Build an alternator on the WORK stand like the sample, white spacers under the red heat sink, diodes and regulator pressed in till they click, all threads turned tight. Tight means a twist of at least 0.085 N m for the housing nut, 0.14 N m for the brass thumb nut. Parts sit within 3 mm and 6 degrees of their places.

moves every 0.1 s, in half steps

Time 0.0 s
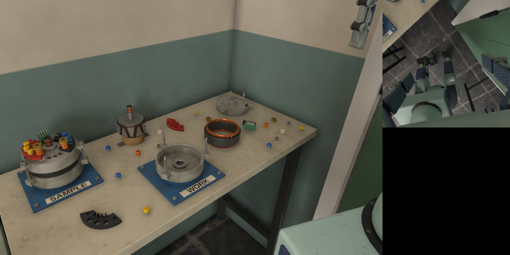C531 R593533384501600500596499529138e584444298

R500500500500500500460
R492504502500500500460
R478508505500500500460
R450518512500498500460
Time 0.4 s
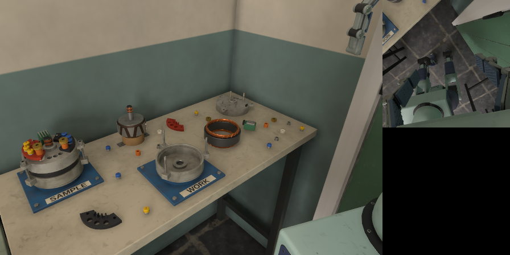C531 R590534385501600500596499529112e584444299

R421530517500498500460
R401538523500498500460
R393540525500496500460
R391540524502496501464
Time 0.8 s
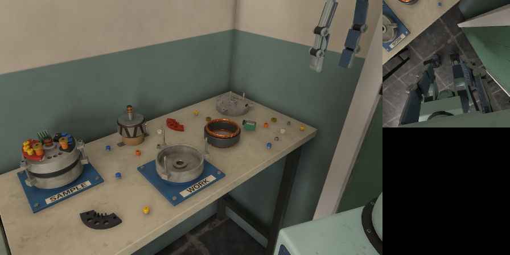C531 R568542390501600499595499531054e578443305

R391542524
R393540525501498503500
R391540527501496503500
R389540527502496501500
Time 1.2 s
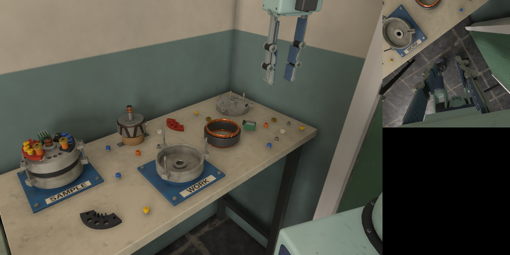C531 R545552395501600499594499533040e567444316

R390540526
R390540526502496501500
R390542526501496503500
R390542526501496503500e427528542
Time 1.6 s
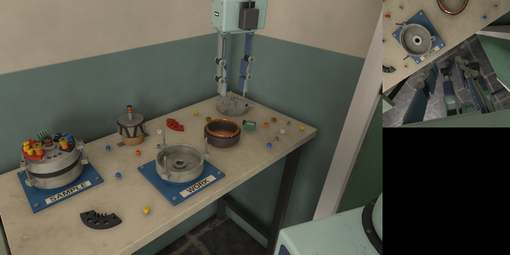C531 R521561400501600499594499535040e552448327

R393540525e426534536
R390540526502496501500
R391540527
R390540526
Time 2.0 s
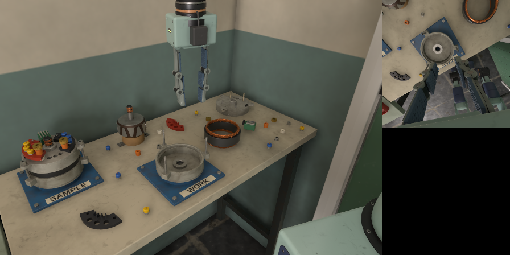C531 R497570405501600499593499537040e536457335

R390540526503496502500
R391540527
R389540527501496503500
R391540527501496503500
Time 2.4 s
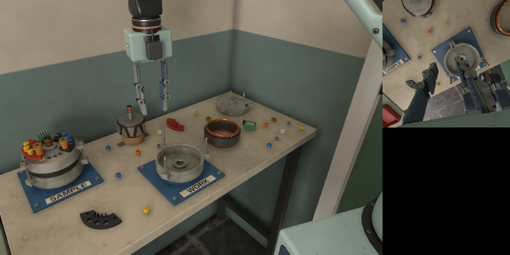C531 R473579410501600499592499540040e521470343

R400538525
R417530519502498501500
R444520515502498501500
R473510509
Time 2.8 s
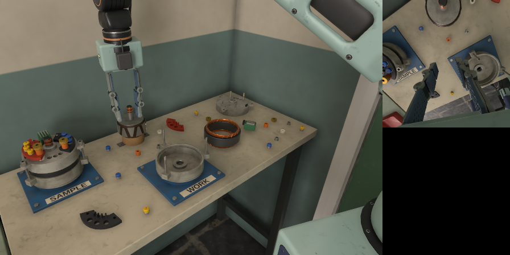C531 R458585413501600500591499541040e511484349

R491502504
hold
hold
hold
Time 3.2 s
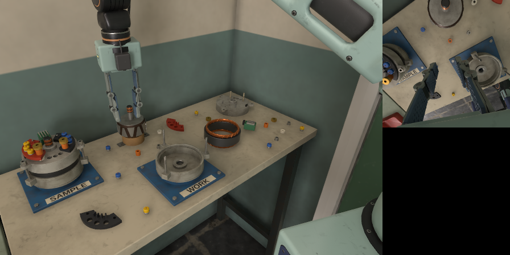C531 R457585413500600500591500541040e511485349

B505499500
B518498500
B534496500
B546495500
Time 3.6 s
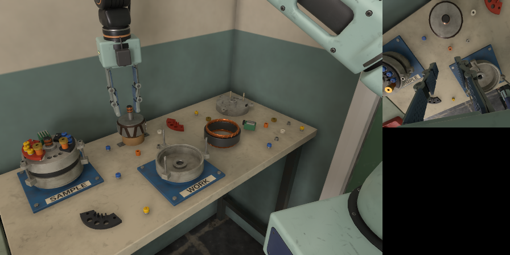C531 R456585422500600501591500541040e510485356

B551494500
B548494500
B537496500
B521498500
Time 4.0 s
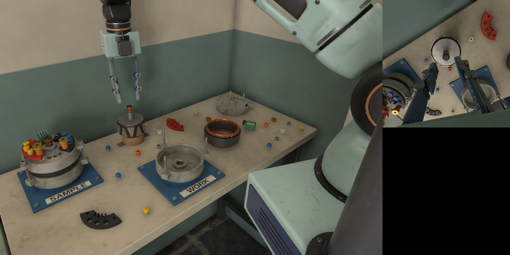C531 R452586442500600500591500541040e506485376

R499498497
hold
hold
hold
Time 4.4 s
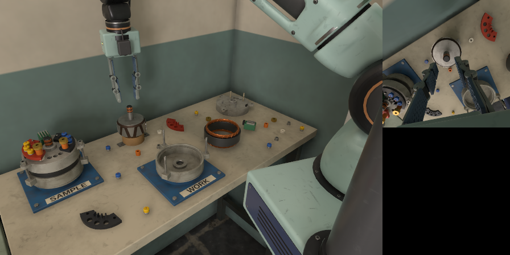C531 R452585441500600500591500541040e506485378

hold
hold
R500500504
R499504509497500501500
R500518507
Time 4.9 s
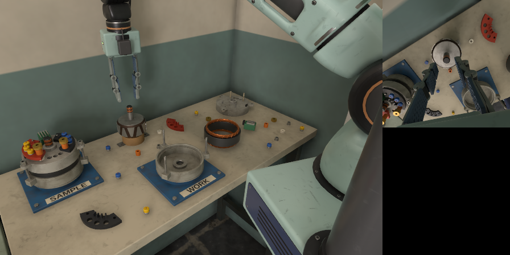C531 R452586443500600499591500541040e506486379

R501534503
R499548497
R500556500
R500550500
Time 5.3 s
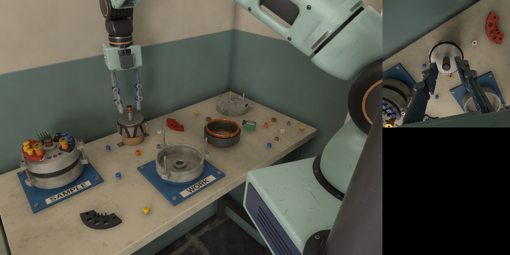C531 R452596443500600499591500541040e504490381

R500538500
R500520500
hold
hold
R500500500500500500460
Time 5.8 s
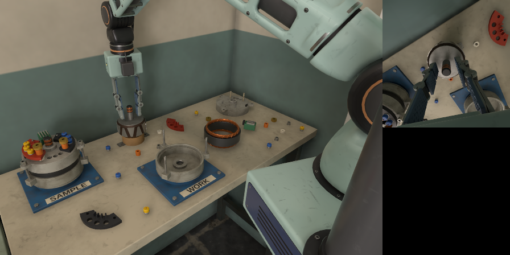C531 R452600442500600499591501541040e504493382

R500500500
hold
hold
hold
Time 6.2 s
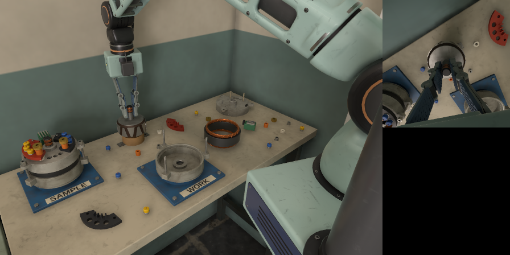C531 R452600442500600499591501541018e504493382

hold
hold
hold
hold
hold
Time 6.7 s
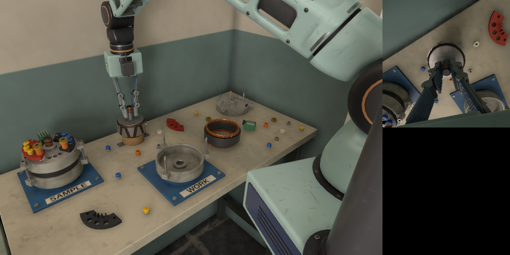C531 R452600442500600499591501541017e504493382

R500492500
R500480500
R500458500
R502432497
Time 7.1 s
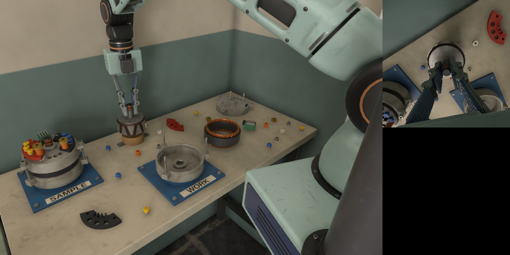C531 R452597442500600498591500541017e504491381

R519420481502496501500
R538418458502494501500
R554428439500492500500
R561436432500490500500
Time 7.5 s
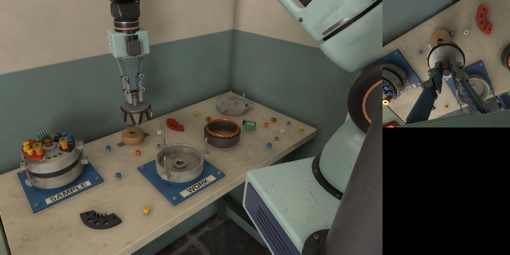C531 R461583433500600500589500546017e511476373

R568446429498488499500
R563446429498490499500
R563448429498490499500
R563454429498488499500
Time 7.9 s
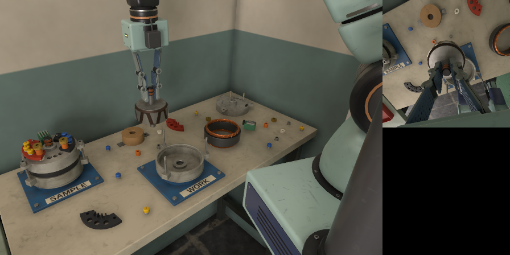C531 R475574418500600500585500553017e523460361

R565476430498488499500
R565502430498490499500
R556530436498490499500
R546546449498490499500
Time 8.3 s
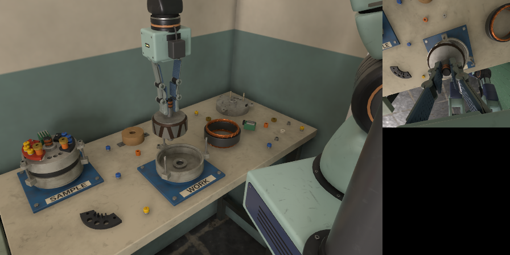C531 R488578404500600500580500560017e534452353

R534552465498492499500e492502497
R522544476498494499500e483510504
R510528487500496500500
R507514493
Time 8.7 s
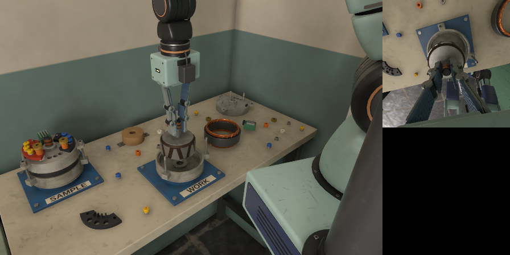C531 R492588400500600499578500563017e532453354

R504498498500498500500
hold
R501490498
hold
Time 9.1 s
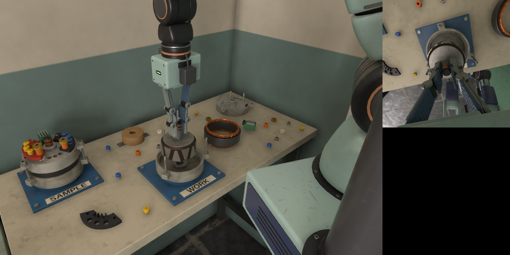C531 R492589399500600499577500563017e532454354

R500492500
R500498507
R502510513
R503522511
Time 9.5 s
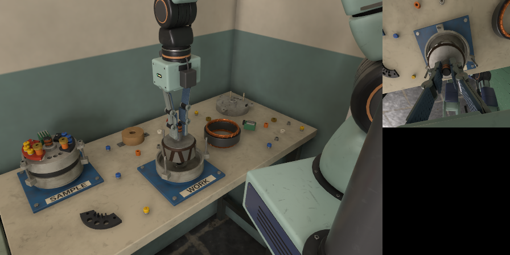C531 R492592401500600499577501563017e530455356

R502530508
R501526503
R502518501
R503502499
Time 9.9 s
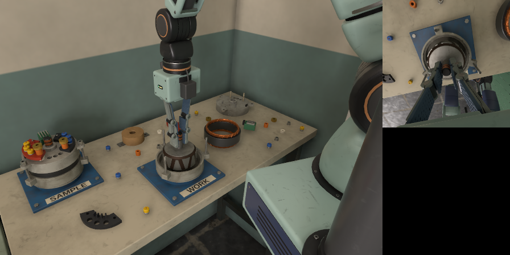C531 R492598402500600499577501563017e526458360

R501494498500502500500
hold
hold
hold
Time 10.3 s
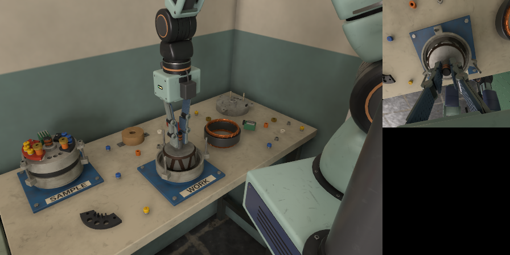C531 R492598402500600499578500563017e526458360

R501500498500500500517
hold
hold
hold
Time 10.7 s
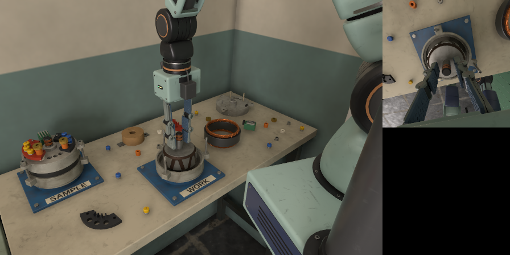C531 R492598401500600499578500563034e526458360

hold
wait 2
R500486500
R502468501
R503444502
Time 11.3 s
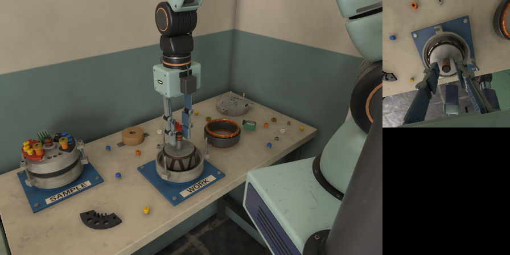C531 R493593402500600499578500563034e528457358

R510432511500500500540
R531456541500500500540
R554492572500500500540
R568522584498500499540
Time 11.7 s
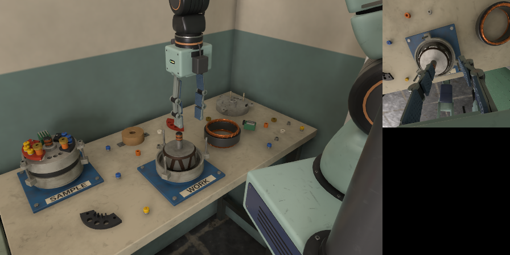C531 R501587412500600499578501563063e534454358

R569536586500500500540
R566544583502500501540
R565548581503500499540
R562550579501500498540
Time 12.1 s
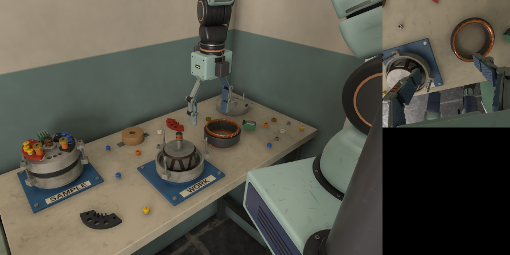C531 R515597430500600499578501563119e535460373

R561552576
R555554570502500501500
R545552556
R525546532
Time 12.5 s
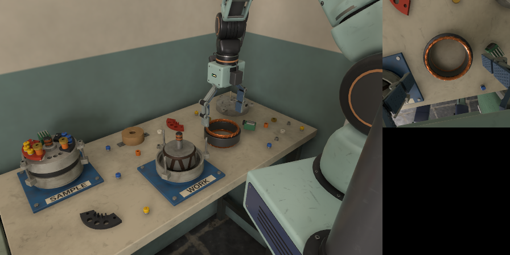C531 R526608443499600498578502563138e537469388

R508536510
R500518500
hold
hold
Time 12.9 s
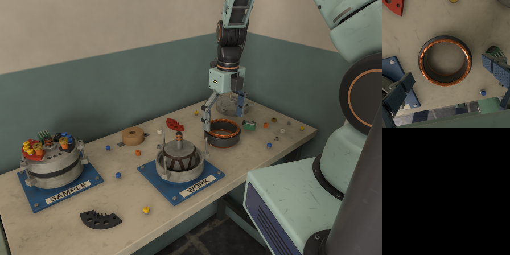C531 R526612444499600499578501563138e537472391

R500500500
hold
R500504500
R497512501
R496522500501500498500
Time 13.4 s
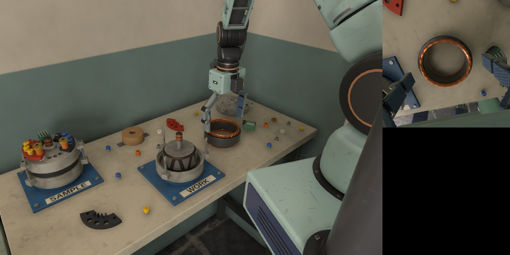C531 R526613444499600499578501563138e536472391

R496532500
R498534499e486522515
R500526500e491516511
R500516500e497510508
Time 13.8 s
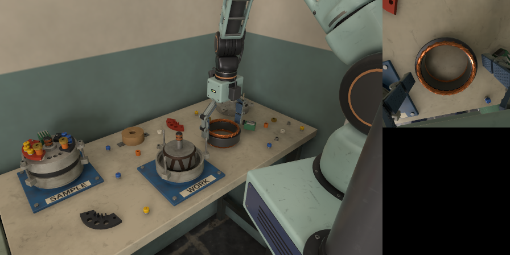C531 R525619444500600499578500563138e534476394

Re501504503
hold
R500500500500500500460
R500500500500500500460
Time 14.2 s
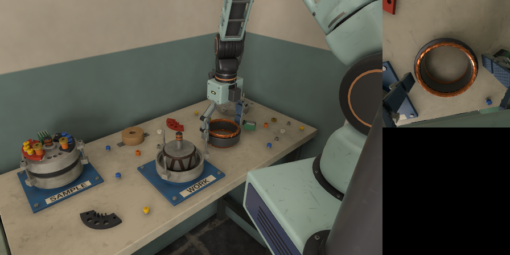C531 R525620444500600499578500563137e534477394

R500500500500500500460
R500500500500500500460
R500500500500500500460
R500500500500500500490
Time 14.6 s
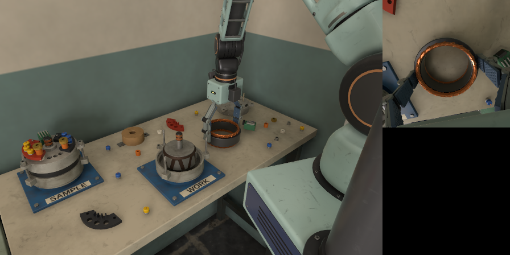C531 R525620444500600499578500563120e534477394

R500500500500500500490
R500500500500500500490
hold
hold
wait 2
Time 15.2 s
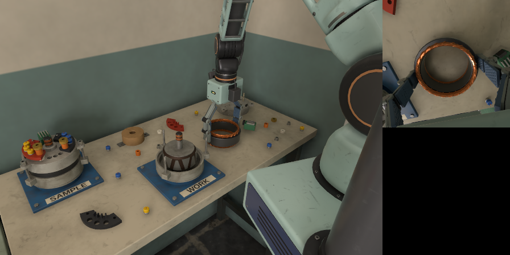C531 R525620444500600500578500563119e534477394

R500490500
R499480497
R492460490
R482444477
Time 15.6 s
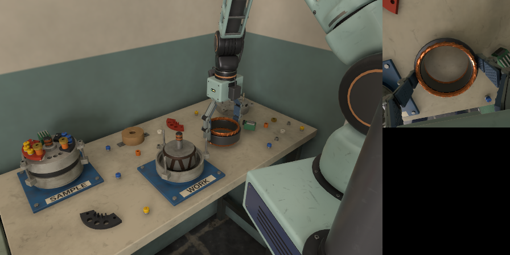C531 R525617443500600499578500563119e534475392

R468428461
R457422447
R453422440
R452426437
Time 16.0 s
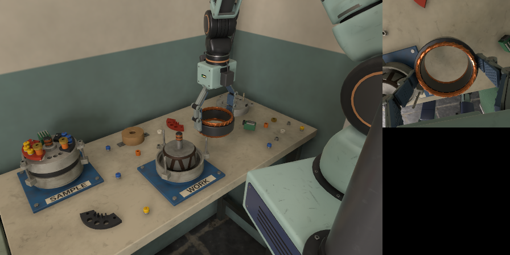C531 R516602433500600500578500563119e533464378

R449426435
R450430433
R446436431
R442450426
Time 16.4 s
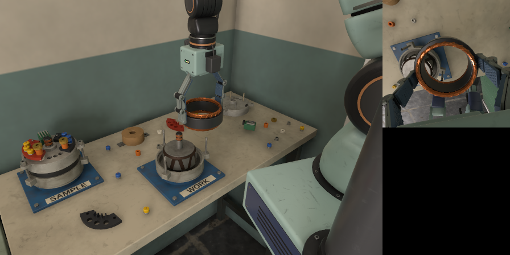C531 R505588418501600500578499563119e535455362

R441484425
R443516432
R457536447e465512492
R473542464e464516501
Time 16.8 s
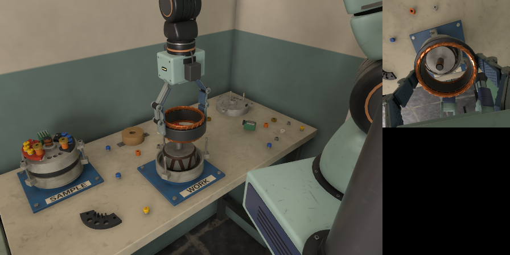C531 R494590404501600500578499563119e531454356

R487534483
R496520495
R502506501
hold
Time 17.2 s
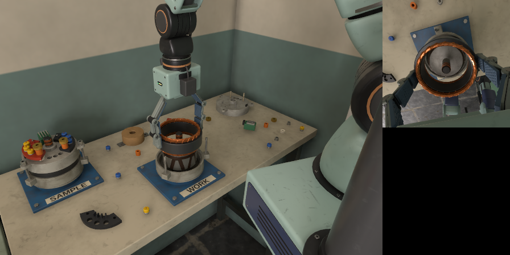C531 R492596402501600500578500563119e527457358

hold
hold
hold
R499504497
R499518497
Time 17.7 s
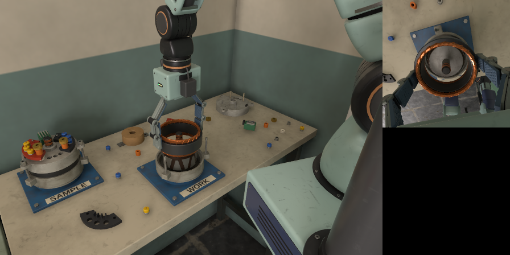C531 R492597401501600500578500563119e527457358

R500530500
R499536502
R500538500
R501538498
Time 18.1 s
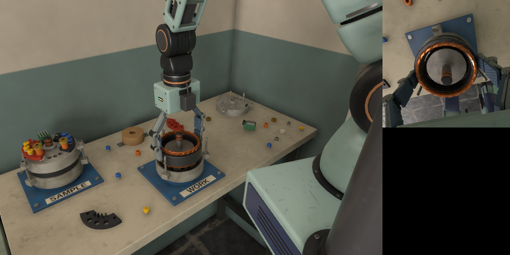C531 R492607401501600500578500563119e522461362

R500528500
R502516501
R503506499
hold
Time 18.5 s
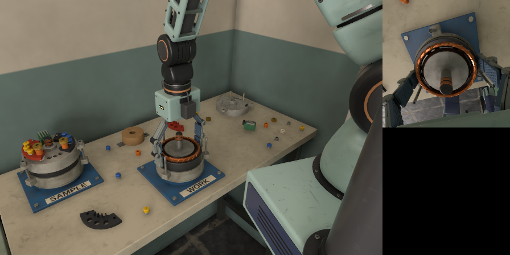C531 R493610401500600500578500563119e520464365

hold
R500496500
R500500500500500500519
hold
hold
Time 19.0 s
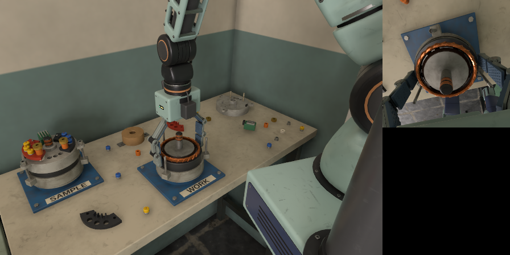C531 R492610401500600500578500563132e520464365

hold
hold
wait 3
R500482500
R500462500
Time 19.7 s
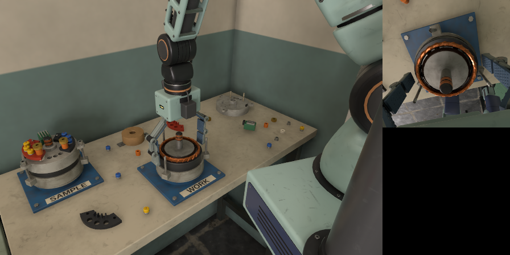C531 R492609401500600500578500563138e520463365

R501436498
R501418498
R500408500
R505416510498500499460
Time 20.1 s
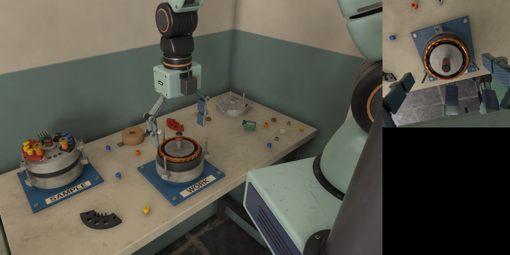C531 R493593401500600500578500563138e529455357

R523450547498502499460
R543488586498504499460
R554514609498504499460
R555520612500502500460
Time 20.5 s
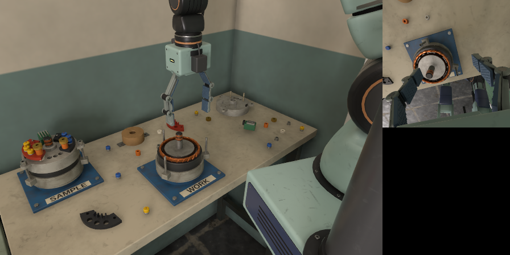C531 R500587417500600499579500561101e533456363

R556520610502502501460e493534564
R556520610503504499460e495536565
R556520610503504499472e502540569
R556520610502504501500
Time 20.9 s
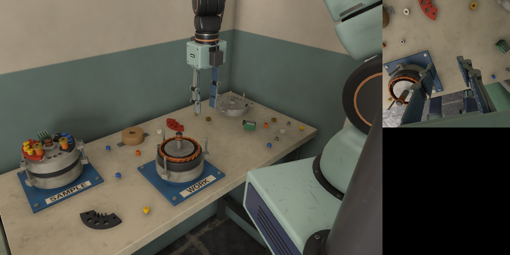C531 R512592441500600499580500560044e532464378

R554520609
R554520609503504499500
R553522608
R554522609503504499500
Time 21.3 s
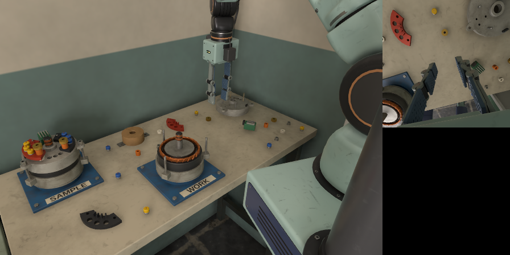C531 R524597464500600499582501558044e535475394

R556522610
R556520610502504501500
R554520607
R549518599503502499500
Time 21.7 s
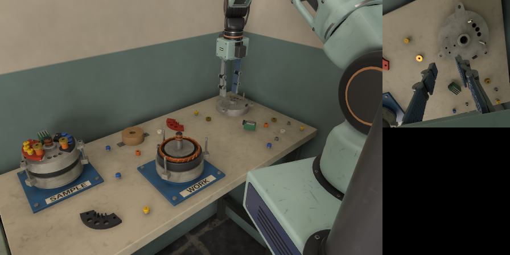C531 R536601488499600498583501556044e543493409

R536514574503502499500
R521508546
R509502524
hold
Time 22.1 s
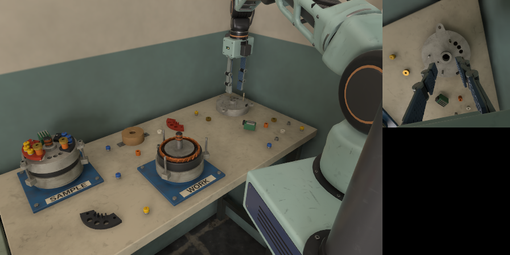C531 R541604499500600499584501555044e548506416

hold
hold
R498512499500502500500
R497526501
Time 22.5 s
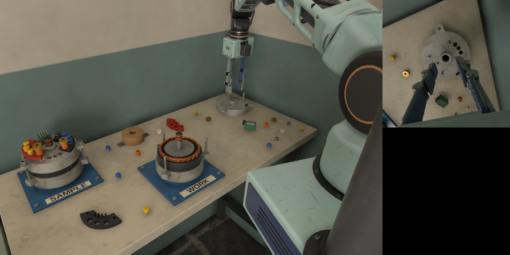C531 R541604499500600499584501554044e548506416

R497540501
R497546501
R498542499
R500530500
